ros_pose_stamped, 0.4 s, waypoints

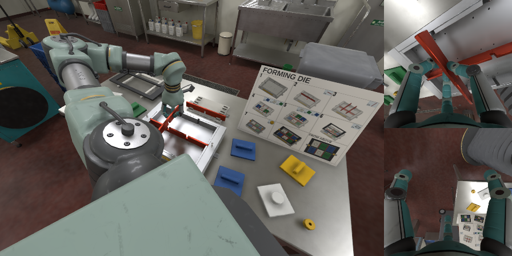R 351 -336 337, 0 0 -100, 0 100 0, 142, tips 0 -82 147, 71 41 147, -71 41 147. L 260 536 90, -4 8 -100, 50 -86 -9, 14, tips 0 5 145, 15 -13 147, -15 -13 147. Base. Head 58 50. Camera 64 66 591, 34 55 -76, 85 -53 0
right_pose: {position: {x: 0.3510, y: -0.3360, z: 0.3366}, orientation: {x: 0.000, y: -1.000, z: 0.000, w: 0.001}}
right_gripper: {position: 0.1421}
right_thumb: {thumb_x: 0.0000, thumb_y: -0.0818, thumb_z: 0.1467}
right_index: {index_x: 0.0707, index_y: 0.0408, index_z: 0.1467}
right_middle: {middle_x: -0.0707, middle_y: 0.0408, middle_z: 0.1467}
left_pose: {position: {x: 0.2597, y: 0.5365, z: 0.0904}, orientation: {x: -0.964, y: -0.262, z: 0.007, w: 0.044}}
left_gripper: {position: 0.0136}
left_thumb: {thumb_x: 0.0000, thumb_y: 0.0050, thumb_z: 0.1449}
left_index: {index_x: 0.0150, index_y: -0.0128, index_z: 0.1470}
left_middle: {middle_x: -0.0150, middle_y: -0.0128, middle_z: 0.1471}
base: {forward: 0.0000, left: 0.0000, turn_left: 0.000}
head: {pan: 1.009, tilt: 0.868}

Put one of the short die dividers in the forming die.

right_pose: {position: {x: 0.3514, y: -0.3359, z: 0.3365}, orientation: {x: 0.000, y: -1.000, z: 0.000, w: 0.001}}
left_pose: {position: {x: 0.2536, y: 0.5346, z: 0.0757}, orientation: {x: -0.971, y: -0.237, z: 0.011, w: 0.044}}
left_gripper: {position: 0.0006}
left_thumb: {thumb_x: 0.0000, thumb_y: -0.0152, thumb_z: 0.1309}
left_index: {index_x: 0.0083, index_y: 0.0037, index_z: 0.1411}
left_middle: {middle_x: -0.0081, middle_y: 0.0038, middle_z: 0.1409}
